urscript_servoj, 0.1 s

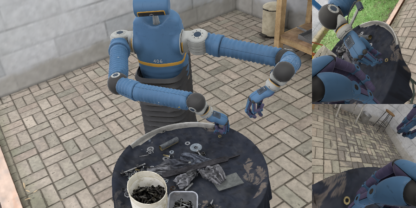R joints 100 -13 -84 58 109 -66 -23, 679 441 40, -16 -5 -99, -7 100 -4, 6, tips 16 25 144, 15 58 142, 6 36 85, -9 31 71. L joints 81 76 -48 89 115 -91 -52, 665 619 149, 0 0 -100, -38 93 0, 15, tips 15 -27 144, 24 -56 142, 6 -57 142, -9 -31 71. Torso joints 225. Camera 2028 623 1191, -77 -27 -57, -25 96 -13
servoj([1.7448, -0.2288, -1.4715, 1.0181, 1.9097, -1.1480, -0.4007]) # right
rq_move(241) # right
set_thumb([0.016, 0.025, 0.144]) # right
set_index([0.015, 0.058, 0.142]) # right
set_middle([0.006, 0.036, 0.085]) # right
set_ring([-0.009, 0.031, 0.071]) # right
servoj([1.4076, 1.3319, -0.8421, 1.5461, 2.0107, -1.5920, -0.8994]) # left
rq_move(223) # left
set_thumb([0.015, -0.027, 0.144]) # left
set_index([0.024, -0.056, 0.142]) # left
set_middle([0.006, -0.057, 0.142]) # left
set_ring([-0.009, -0.031, 0.071]) # left
set_torso([0.225])

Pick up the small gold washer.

servoj([1.7171, -0.2140, -1.4511, 1.0195, 1.9597, -1.1177, -0.4464]) # right
rq_move(240) # right
set_thumb([0.015, 0.025, 0.144]) # right
set_middle([0.007, 0.035, 0.085]) # right
rq_move(222) # left
set_thumb([0.015, -0.026, 0.144]) # left
set_index([0.024, -0.057, 0.142]) # left
